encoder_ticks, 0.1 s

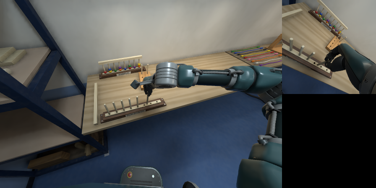R joints 101 42 -97 127 61 -71 71, 473 -20 1030, 1 -1 -100, 94 34 0, 1, tips 15 37 124, 24 53 125, 6 55 125, -10 41 60, -22 40 54. Torso joints 701. Base. Camera 131 1 1419, 65 4 -76, 5 -100 0
3197,2531,942,3490,2744,1237,2854,1,15,37,124,24,53,125,6,55,125,-10,41,60,-22,40,54,701,0,0,2048

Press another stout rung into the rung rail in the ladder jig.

3194,2521,942,3488,2742,1234,2861,0,15,42,123,23,50,124,6,51,124,-10,42,60,-21,40,54,701,0,0,2048
